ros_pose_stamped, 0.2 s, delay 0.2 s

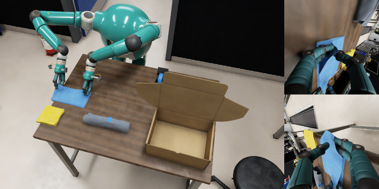R 565 -282 26, 71 0 -70, -70 -1 -71, 10, tips 0 -14 145, 12 13 146, -12 13 147. L 571 -88 25, 71 -5 -70, 70 4 71, 0, tips 0 5 141, 12 -3 143, -12 -13 146. Base. Camera 1321 470 1184, -58 -15 -80, -25 97 1
right_pose: {position: {x: 0.5648, y: -0.2820, z: 0.0260}, orientation: {x: -0.655, y: 0.650, z: -0.273, w: 0.271}}
right_gripper: {position: 0.0099}
right_thumb: {thumb_x: 0.0000, thumb_y: -0.0141, thumb_z: 0.1451}
right_index: {index_x: 0.0115, index_y: 0.0128, index_z: 0.1460}
right_middle: {middle_x: -0.0115, middle_y: 0.0129, middle_z: 0.1465}
left_pose: {position: {x: 0.5708, y: -0.0883, z: 0.0255}, orientation: {x: 0.646, y: 0.657, z: 0.252, w: 0.296}}
left_gripper: {position: 0.0000}
left_thumb: {thumb_x: 0.0000, thumb_y: 0.0050, thumb_z: 0.1409}
left_index: {index_x: 0.0115, index_y: -0.0026, index_z: 0.1427}
left_middle: {middle_x: -0.0115, middle_y: -0.0134, middle_z: 0.1461}
base: {forward: 0.0000, left: 0.0000, turn_left: 0.000}

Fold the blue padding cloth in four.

right_pose: {position: {x: 0.5648, y: -0.2819, z: 0.0257}, orientation: {x: -0.655, y: 0.650, z: -0.273, w: 0.271}}
right_gripper: {position: 0.0234}
right_thumb: {thumb_x: 0.0000, thumb_y: -0.0206, thumb_z: 0.1455}
right_index: {index_x: 0.0115, index_y: 0.0197, index_z: 0.1464}
right_middle: {middle_x: -0.0115, middle_y: 0.0202, middle_z: 0.1469}
left_gripper: {position: 0.0294}
left_thumb: {thumb_x: 0.0000, thumb_y: 0.0213, thumb_z: 0.1455}
left_index: {index_x: 0.0115, index_y: -0.0259, index_z: 0.1467}
left_middle: {middle_x: -0.0115, middle_y: -0.0226, middle_z: 0.1461}
